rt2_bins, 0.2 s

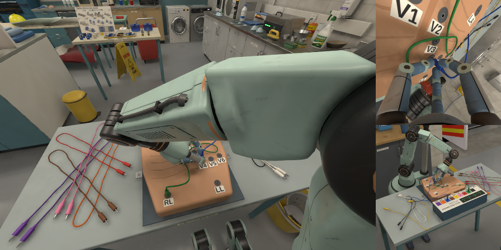R 305 100 94, -1 -70 -71, 2 -71 70, 10, tips 0 -18 147, 12 2 146, -10 0 145. Base. Head -13 46. Camera 80 192 484, 68 -16 -72, -22 -97 0

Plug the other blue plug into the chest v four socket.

0 128 128 125 128 128 128 255 128 128 128 128 128 128 128 128 128 128 128 128 128 128
